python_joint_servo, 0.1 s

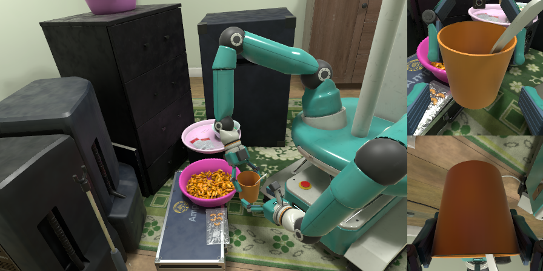R joints 21 49 117 48 27 28, 428 -149 306, 5 64 -76, -100 9 0, 78. L joints 1 83 94 81 56 6, 431 -117 282, -8 -97 -25, -100 8 0, 96. Torso joints 78. Camera 898 370 955, -43 -73 -53, -83 55 -9
right.servo_j([0.362, 0.851, 2.040, 0.844, 0.469, 0.484])
right.gripper.move(0.078)
left.servo_j([0.014, 1.444, 1.636, 1.419, 0.982, 0.108])
left.gripper.move(0.096)
torso.move(0.078)

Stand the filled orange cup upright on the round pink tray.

right.servo_j([0.399, 0.815, 2.072, 0.871, 0.466, 0.462])
right.gripper.move(0.076)
left.servo_j([0.103, 1.368, 1.685, 1.310, 0.995, 0.141])
